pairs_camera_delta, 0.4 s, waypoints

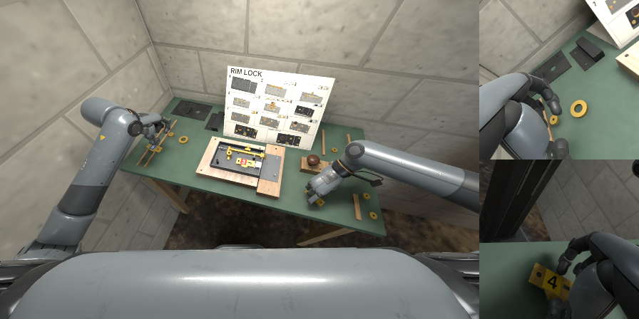R 288 139 615, -1 53 85, -88 39 -26, 18, tips 18 22 108, 26 69 109, 6 44 65, -13 41 58. L -304 -89 624, -1 56 83, -25 81 -54, 17, tips 17 -23 107, 26 -70 109, 6 -44 75, -13 -40 66. Base. Camera 1453, 0 -55 -84

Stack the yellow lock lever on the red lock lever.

R: position x=-20 y=-28 z=-25 rotation rx=+0.1 ry=+10.1 rz=+15.3 grip=-15 thumb thumb_x=+1 thumb_y=+3 thumb_z=-1 index index_x=+0 index_y=-5 index_z=-2 middle middle_x=+0 middle_y=+1 middle_z=-1 ring ring_x=+0 ring_y=+1 ring_z=-1 | L: position x=+0 y=+0 z=+0 grip=+1 thumb thumb_x=+0 thumb_y=+0 thumb_z=+0 index index_x=+0 index_y=+0 index_z=+0 middle middle_x=+0 middle_y=+0 middle_z=-1 ring ring_x=+0 ring_y=+0 ring_z=-1 | base forward=+0 left=+0 turn_left=+0.0
